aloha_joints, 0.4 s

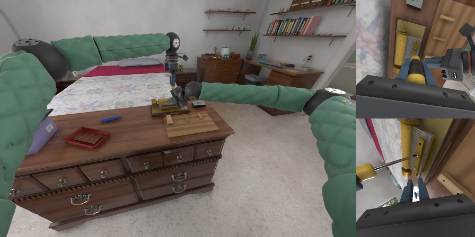R joints 91 45 -92 116 56 -43 -46, 804 -22 113, 60 56 -58, -42 -39 -82, 14. L joints 108 17 -97 77 107 -92 -23, 862 -47 213, 0 0 -100, -99 -13 0, 29. Torso joints 449. Base. Head -6 35. Camera 144 -10 461, 81 -8 -58, -10 -100 0
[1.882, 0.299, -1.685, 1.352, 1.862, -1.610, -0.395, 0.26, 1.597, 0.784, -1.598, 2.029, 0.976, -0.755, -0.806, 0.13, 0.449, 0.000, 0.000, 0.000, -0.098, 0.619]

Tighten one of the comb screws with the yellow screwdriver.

[1.836, 0.303, -1.623, 1.351, 1.809, -1.647, -1.280, 0.00, 1.596, 0.784, -1.599, 2.029, 0.976, -0.754, -0.806, 0.13, 0.449, 0.000, 0.000, 0.000, -0.097, 0.619]
